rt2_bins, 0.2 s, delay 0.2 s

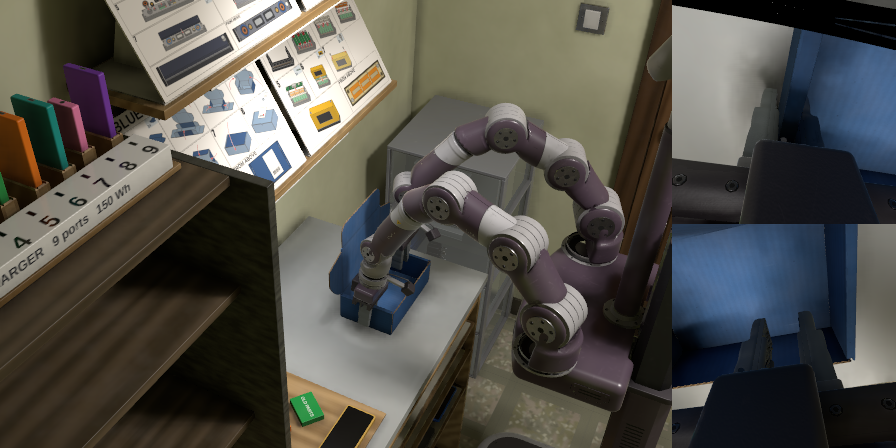R 485 -41 96, 4 -1 -100, -2 -100 1, 25. L 498 120 26, 10 3 -99, -2 -100 -3, 14. Base. Camera -89 1360 1347, 38 -70 -60, -88 -47 -1

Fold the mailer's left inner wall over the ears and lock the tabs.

0 128 128 128 128 128 128 186 128 128 126 128 128 128 231 128 128 128
